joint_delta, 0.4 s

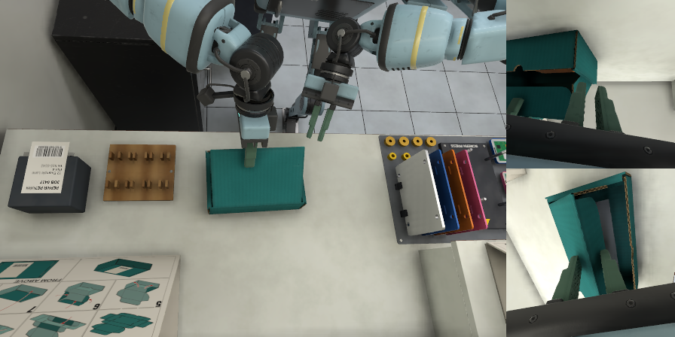R joints 144 37 -102 106 85 -74 -29, 580 -150 131, 40 5 -91, -90 -15 -41, 27. L joints 147 12 -113 127 45 -81 108, 499 -1 106, 80 -12 -58, 25 96 14, 14. Torso joints 308. Base. Camera 815 -180 724, -33 7 -94, -9 99 10

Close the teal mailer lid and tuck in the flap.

R489535483586386543580497 L564603484375793780034500 T499 B500500500
